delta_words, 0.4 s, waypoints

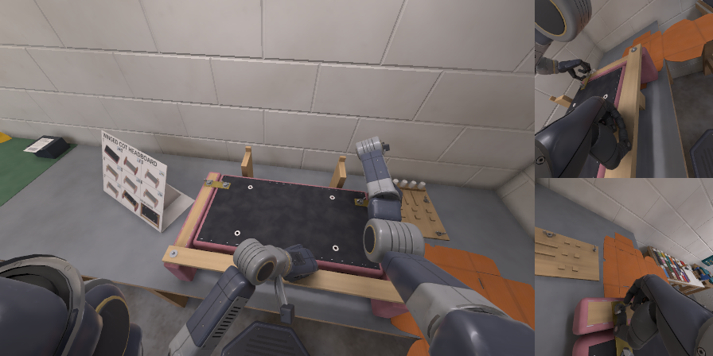R 411 608 412, 0 100 0, 75 0 -66, 7, tips 18 31 106, 18 63 108, 6 43 74, -10 40 66, -22 39 59. L 93 610 170, 4 100 1, -94 4 -35, 0, tips 18 -40 103, 20 -53 104, 6 -44 72, -10 -41 65, -21 -40 58. Base. Camera 769, 0 75 67, 100 0 0

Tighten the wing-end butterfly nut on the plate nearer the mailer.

R right 2 up 17 away 1 ccw 28 open 10t500493501i499507500m500500500r500500500l501500500 L left 1 down 7 away 1 tipleft 1t500504503i499495504m500500500r500500499l501500499 B500500500
